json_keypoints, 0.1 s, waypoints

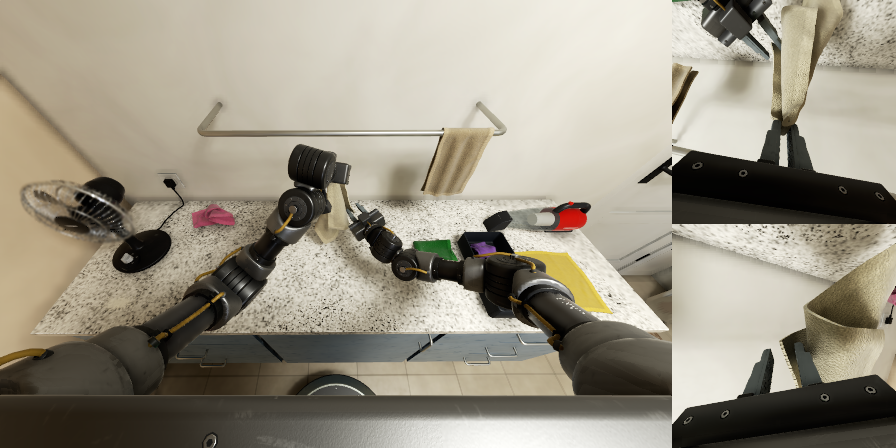R 689 -64 454, 90 41 -16, -44 84 -32, 30. L 641 5 650, 74 -19 -64, 25 97 0, 11. Base. Head 0 50. Camera 127 0 1042, 64 0 -77, 0 -100 0
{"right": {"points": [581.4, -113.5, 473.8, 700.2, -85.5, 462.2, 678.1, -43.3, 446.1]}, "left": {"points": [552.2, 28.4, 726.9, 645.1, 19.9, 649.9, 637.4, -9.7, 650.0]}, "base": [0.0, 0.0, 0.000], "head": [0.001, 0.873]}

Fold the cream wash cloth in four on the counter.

{"right": {"points": [581.2, -113.6, 474.1, 700.0, -85.4, 462.4, 677.8, -43.3, 446.3]}, "left": {"points": [552.1, 28.8, 726.9, 644.7, 19.1, 649.9, 637.7, -7.7, 649.9]}, "base": [0.1, 0.0, 0.000], "head": [0.003, 0.873]}
